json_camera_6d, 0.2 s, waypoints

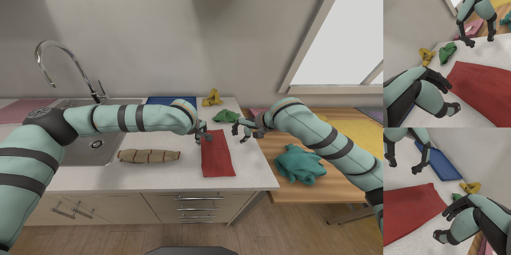R 186 37 508, -10 74 67, -37 -65 66, 30, tips 13 18 104, 18 61 105, 3 61 105. L 37 44 499, 11 74 66, -38 65 -66, 30, tips 12 -18 104, 18 -61 105, 3 -61 105. Base. Head 0 35. Camera 1365, 0 -73 -68
{"right": {"position": [0.186, 0.037, 0.508], "rotation": [-0.922, 0.178, -0.343, -0.372, -0.649, 0.663], "gripper": 0.030, "thumb": [0.013, 0.018, 0.104], "index": [0.018, 0.061, 0.105], "middle": [0.003, 0.061, 0.105]}, "left": {"position": [0.037, 0.044, 0.499], "rotation": [0.920, 0.177, -0.349, -0.376, 0.649, -0.662], "gripper": 0.030, "thumb": [0.012, -0.018, 0.104], "index": [0.018, -0.061, 0.105], "middle": [0.003, -0.061, 0.105]}, "base": [0.000, 0.000, 0.000], "head": [0.000, 0.611]}

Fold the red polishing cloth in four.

{"right": {"position": [0.186, 0.038, 0.508], "rotation": [-0.922, 0.178, -0.343, -0.372, -0.649, 0.663], "gripper": 0.031, "thumb": [0.013, 0.017, 0.104], "index": [0.017, 0.060, 0.105], "middle": [0.003, 0.060, 0.105]}, "left": {"position": [0.037, 0.045, 0.500], "rotation": [0.920, 0.178, -0.348, -0.376, 0.649, -0.662], "gripper": 0.030, "thumb": [0.012, -0.018, 0.104], "index": [0.018, -0.061, 0.105], "middle": [0.003, -0.060, 0.105]}, "base": [0.000, 0.000, 0.000], "head": [0.001, 0.611]}
